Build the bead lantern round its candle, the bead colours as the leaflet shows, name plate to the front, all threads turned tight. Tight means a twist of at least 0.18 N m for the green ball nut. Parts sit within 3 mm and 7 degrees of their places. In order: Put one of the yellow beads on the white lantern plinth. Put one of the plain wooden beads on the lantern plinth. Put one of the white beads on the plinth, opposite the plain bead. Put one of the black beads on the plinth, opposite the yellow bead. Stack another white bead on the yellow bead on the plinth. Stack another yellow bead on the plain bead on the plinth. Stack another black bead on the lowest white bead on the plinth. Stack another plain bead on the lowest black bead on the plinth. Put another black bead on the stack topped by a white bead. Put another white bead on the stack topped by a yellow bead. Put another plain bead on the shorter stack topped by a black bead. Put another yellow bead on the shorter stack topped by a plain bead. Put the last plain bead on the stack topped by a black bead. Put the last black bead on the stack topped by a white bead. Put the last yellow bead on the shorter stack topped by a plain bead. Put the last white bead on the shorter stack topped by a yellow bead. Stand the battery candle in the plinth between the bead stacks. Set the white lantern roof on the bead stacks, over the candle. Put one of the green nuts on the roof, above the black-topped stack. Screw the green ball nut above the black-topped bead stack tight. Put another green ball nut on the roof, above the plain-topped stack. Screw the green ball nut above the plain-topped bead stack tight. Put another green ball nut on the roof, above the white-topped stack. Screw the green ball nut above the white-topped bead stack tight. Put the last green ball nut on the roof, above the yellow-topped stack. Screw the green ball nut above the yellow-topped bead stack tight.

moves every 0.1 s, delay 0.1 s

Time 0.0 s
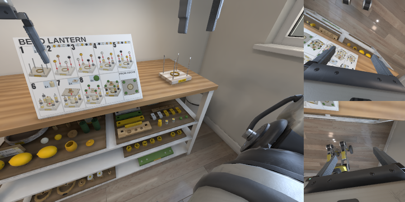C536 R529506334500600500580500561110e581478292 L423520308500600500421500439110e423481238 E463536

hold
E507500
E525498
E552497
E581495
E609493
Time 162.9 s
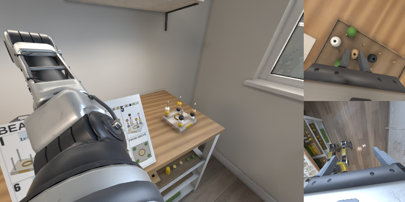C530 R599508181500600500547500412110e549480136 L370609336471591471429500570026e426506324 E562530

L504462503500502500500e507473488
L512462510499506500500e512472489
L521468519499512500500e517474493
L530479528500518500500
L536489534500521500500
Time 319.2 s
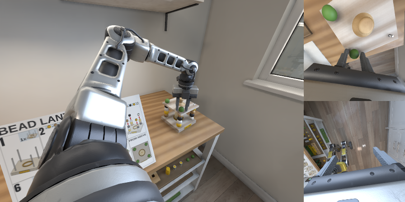C530 R599509181500600500547500412110e549480136 L538582369500600500599500512036e475503344 E562530

L500500500500442500500
L500499499500443500500
L500499500500451500500
L500500500500464500500e504495496
L500500500500480500500
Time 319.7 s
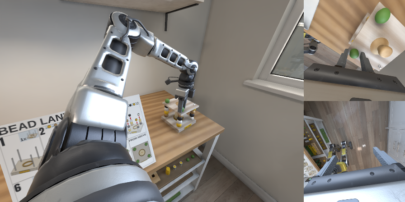C530 R599508181500600500547500412110e549480136 L538582369500600500547500588036e478498341 E562530

L500500500500493500476
hold
hold
hold
L500500500500502500500
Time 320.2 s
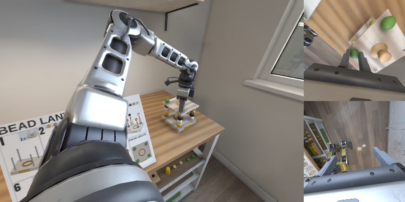C530 R599508181500600500547500412110e549480136 L538581369500600500542500591026e479497340 E562530

L500500500500520500500
L500500500500544500500
L500500500500556500500
L500500500500558500500
L500500500500558500500
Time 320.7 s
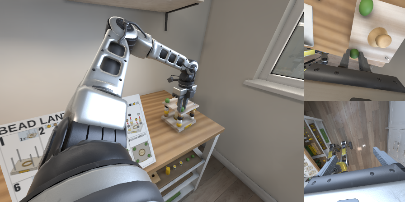C530 R599508181500600500547500412110e549480136 L538581369500600500593500536026e475501343 E562530

L500500500500558500500e494513507
L500500500500559500500
L500500500500559500500
L500500500500559500500
L500500500499558500500
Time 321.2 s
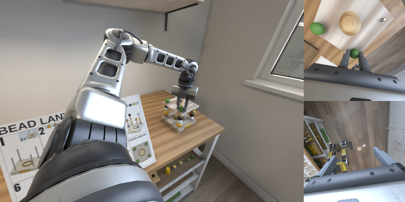C530 R599508181500600500547500412110e549480136 L538582369500600500573500431026e472507346 E562530

L500500500499558500500
L500500500500559500500e497510504
L501500500500559500500
L500500500500558500500
L500500500499559499500
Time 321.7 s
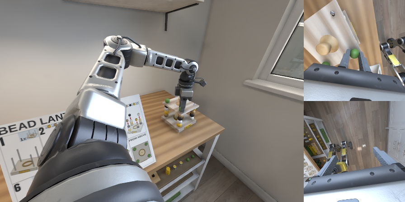C530 R599508181500600500547500412110e549480136 L538582369499600500470500405026e471511347 E562530

L500500500499559500500
L500500500500558500500e498507502
L500500500500558500500
L500500500500559500500
L500500500499558500500
